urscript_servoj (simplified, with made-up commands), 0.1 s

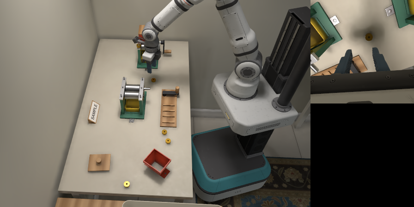R joints 30 23 118 -1 40 10, 450 -242 122, 0 1 -100, -64 -77 0, 42. Torso joints 482. Base. Camera 710 799 1142, -16 -61 -77, -96 26 -1
servoj([0.5283, 0.4021, 2.0517, -0.0105, 0.6895, 0.1754])
rq_move(158)
set_torso([0.482])
set_base([0.000, 0.000, 0.0000])

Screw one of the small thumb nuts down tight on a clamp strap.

servoj([0.5683, 0.4832, 2.0767, -0.0120, 0.5833, -0.1857])
